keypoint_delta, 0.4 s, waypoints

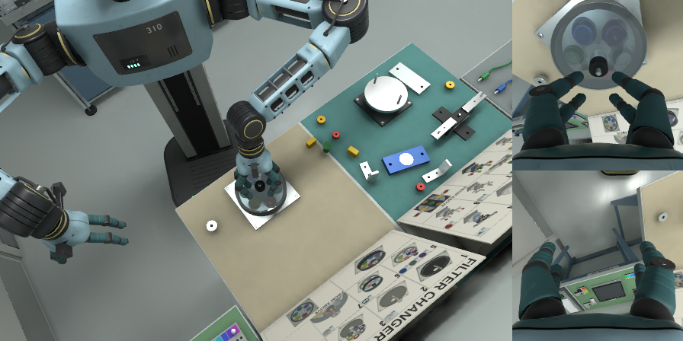R -423 761 190, 0 100 0, 96 0 28, 112, tips 19 -66 131, 19 66 131, -19 66 131, -19 -66 131. L -83 910 356, 4 94 -33, 99 0 12, 37, tips 19 27 131, 19 -27 131, -19 -26 131, -19 26 131. Base. Camera 995, -9 91 40, 100 10 0

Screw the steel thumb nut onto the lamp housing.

R499500499 L430495424495511553508512535t500499501i500500500m500500500r500500500 B500500500
